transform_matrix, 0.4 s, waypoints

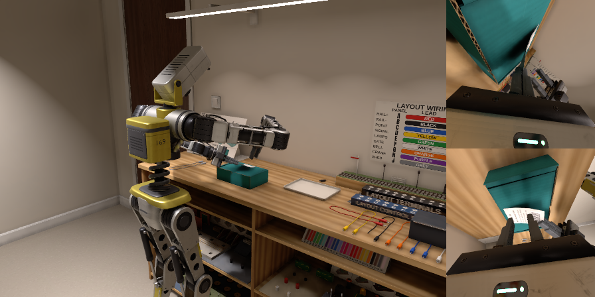R 493 -99 148, -1 41 -91, -100 -3 0, 28. L 435 -26 111, 68 -63 -39, 50 2 86, 0. Base. Camera -815 -1179 647, 68 68 -26, 70 -71 -1
right matrix: 0.025 -1.000 -0.010 0.493 -0.912 -0.027 0.410 -0.099 -0.410 -0.001 -0.912 0.148; gripper: 0.028
left matrix: 0.533 0.505 0.679 0.435 0.780 0.016 -0.625 -0.026 -0.327 0.863 -0.385 0.111; gripper: 0.000
base: 0.000 0.000 0.000

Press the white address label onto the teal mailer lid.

right matrix: 0.025 -1.000 -0.010 0.495 -0.908 -0.027 0.418 -0.039 -0.418 -0.001 -0.908 0.101
left matrix: 0.533 0.505 0.679 0.429 0.781 0.016 -0.624 -0.026 -0.326 0.863 -0.386 0.088
